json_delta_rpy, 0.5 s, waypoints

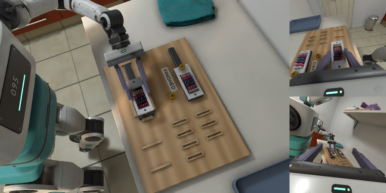R 290 -302 332, 26 96 -7, 93 -24 27, 128. L 418 83 89, 22 -78 -59, -96 -27 -1, 57. Camera 486 -292 849, -6 43 -90, 99 -7 -10

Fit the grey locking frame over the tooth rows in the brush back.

{"right": {"position": {"x": 0.1, "y": 0.0, "z": 0.0}, "rotation": {"roll": 0.0, "pitch": 0.0, "yaw": -0.1}}, "left": {"position": {"x": 0.1, "y": -0.1, "z": -7.6}, "rotation": {"roll": 0.3, "pitch": 0.0, "yaw": 0.0}, "grip": 0.39}}
